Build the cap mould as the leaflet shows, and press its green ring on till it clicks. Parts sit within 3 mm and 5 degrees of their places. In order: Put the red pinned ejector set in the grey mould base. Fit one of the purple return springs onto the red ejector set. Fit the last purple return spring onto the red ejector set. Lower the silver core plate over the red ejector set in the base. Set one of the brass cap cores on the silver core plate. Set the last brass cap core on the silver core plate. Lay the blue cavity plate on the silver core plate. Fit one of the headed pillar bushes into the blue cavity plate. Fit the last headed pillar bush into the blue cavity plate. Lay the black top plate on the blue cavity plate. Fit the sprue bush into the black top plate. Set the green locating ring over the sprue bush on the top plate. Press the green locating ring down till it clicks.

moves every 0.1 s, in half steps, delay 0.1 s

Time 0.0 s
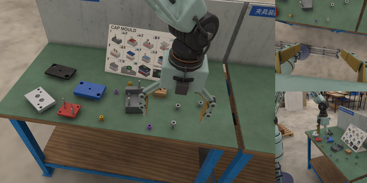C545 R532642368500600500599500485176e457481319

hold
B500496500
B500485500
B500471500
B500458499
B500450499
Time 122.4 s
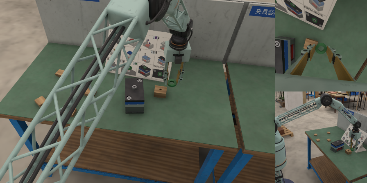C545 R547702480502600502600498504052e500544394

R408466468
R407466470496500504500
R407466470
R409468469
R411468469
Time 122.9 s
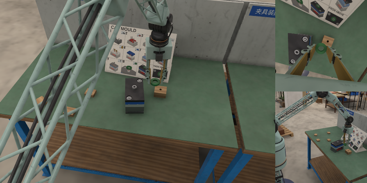C545 R522693471501600502600499504052e485527389

R414472471
R423482476
R436494478
R454510485
R471522492
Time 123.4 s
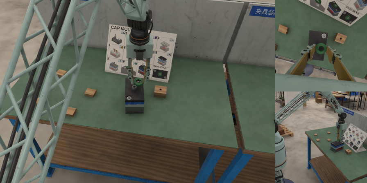C545 R501688464501600501600499504052e473518386

R487522497
R497514499
hold
hold
R498500501
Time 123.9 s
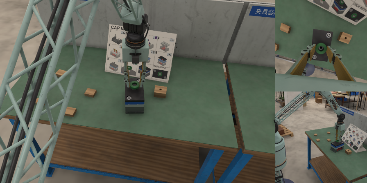C545 R499692463500600500600500504052e474520387

hold
hold
hold
hold
R502502499
R501506497
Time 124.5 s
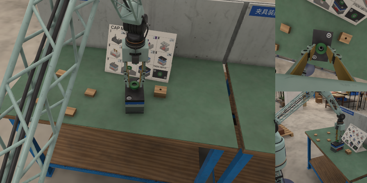C545 R499692463500600500600500504052e474520388

R502508499
R500510500
R500510500
R500512500
R500512500
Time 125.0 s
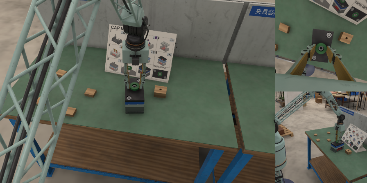C545 R499695463500600500600500504052e474522389

R500512500
R500508500
R500504500
hold
hold
R500502500500500500510
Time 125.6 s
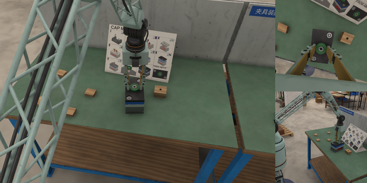C545 R499696463500600500600500504052e474523389

hold
hold
hold
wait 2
R500494500
R499482498
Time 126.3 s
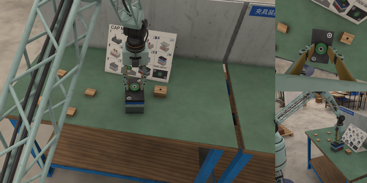C545 R499697463500600500600500504063e474523389

R498476496
R499480498
R500488500
hold
hold
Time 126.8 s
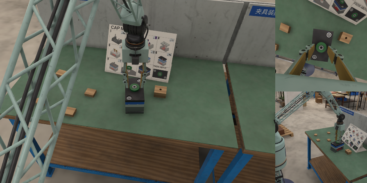C545 R498692463500600500600500504063e474520387

R501502502500500500467
hold
hold
hold
hold
